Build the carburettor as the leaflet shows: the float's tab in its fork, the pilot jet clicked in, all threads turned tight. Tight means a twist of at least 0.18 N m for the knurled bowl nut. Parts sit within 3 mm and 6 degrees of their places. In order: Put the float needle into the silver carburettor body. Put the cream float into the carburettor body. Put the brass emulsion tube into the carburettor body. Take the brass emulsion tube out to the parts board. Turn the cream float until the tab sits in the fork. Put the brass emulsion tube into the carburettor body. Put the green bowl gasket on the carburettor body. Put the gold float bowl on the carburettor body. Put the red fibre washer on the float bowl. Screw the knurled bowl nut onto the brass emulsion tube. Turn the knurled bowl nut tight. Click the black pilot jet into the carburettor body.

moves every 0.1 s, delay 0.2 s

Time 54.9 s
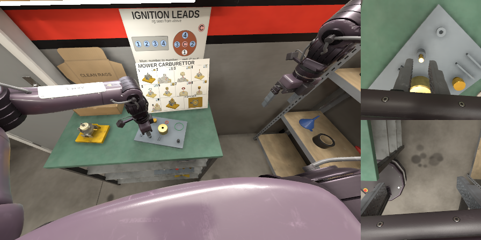C556 R598596332500600500598500519110e610507260 L454645324500600500456500590024e400547283

L498499499
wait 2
L499500498
hold
L499503499
L499509499e502502502
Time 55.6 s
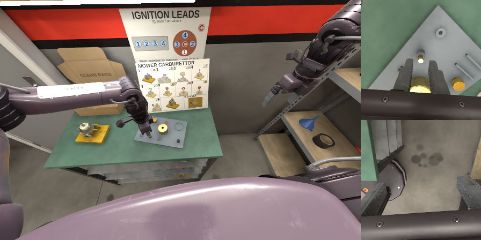C556 R598596332500600500598500519110e610507260 L454645324500600500456500590024e399547283

L500513499e503504503
L500512499e503505503
L499509499
hold
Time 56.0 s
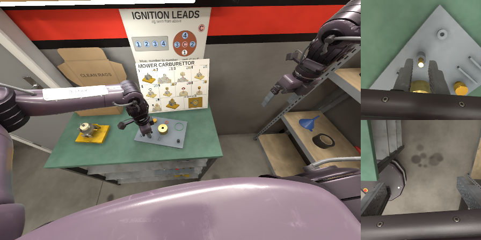C556 R598596332500600500598500519110e610508260 L454649324500600500456500590024e400548284

hold
L500499499500500499476
hold
L499499499
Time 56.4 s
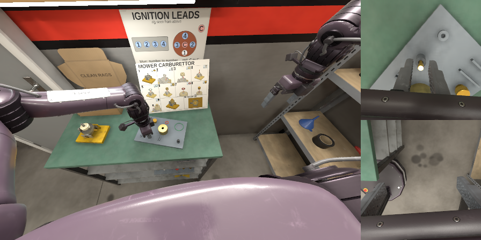C556 R598597332500600500598500519110e610508260 L454651324500600500456500590024e400550284

hold
hold
hold
hold
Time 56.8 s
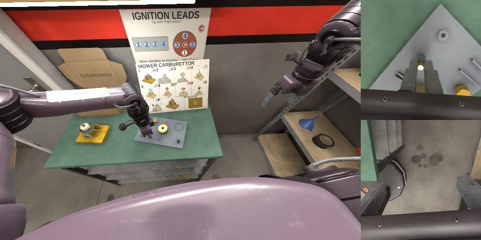C556 R598597332500600500598500519110e610508260 L454651324501600500456500590009e400550284

hold
L499492498
L499483498
L498474499
L495470499
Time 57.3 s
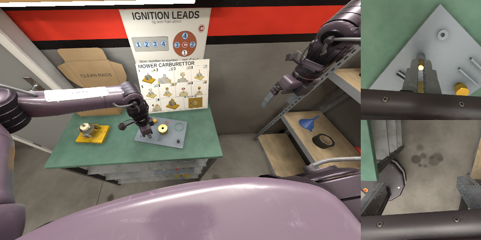C556 R598597332500600500598500519110e610508260 L454649324500600500456500590008e400549283

L483469499500499500500e493474491
L468472500500498500500e487474485
L457479502500497500500e480484480
L450487502500496500500e478493478
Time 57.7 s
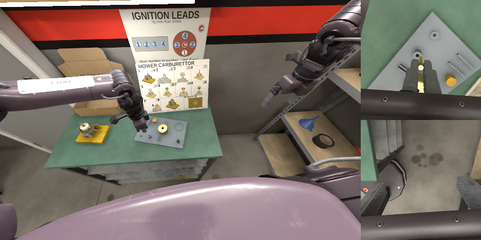C556 R598597332500600500598500519110e610508260 L449636324500600500455500589008e397541280

L448489502500496500500
L448489502500497500500
L449489502500496501500
L449490501500496501500
